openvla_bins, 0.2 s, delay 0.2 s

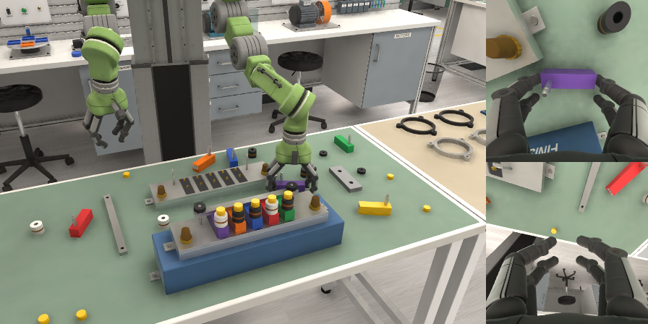R -349 -66 1092, -15 74 65, -78 32 -54, 30, tips 18 -23 146, 18 23 147, -18 23 146, -18 -23 146. L 131 70 1149, 0 85 52, 100 1 -1, 76, tips 19 47 146, 18 -44 146, -18 -55 147, -18 54 147. Base. Camera 680, 0 -85 -52

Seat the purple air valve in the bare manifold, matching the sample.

128 128 128 128 128 128 62 128 128 128 128 128 128 128 128 128 128 128 128 128 128 127 128 128 128 122 128 128 128 128 128 128 128 128 128 128 128 128 128 128 128
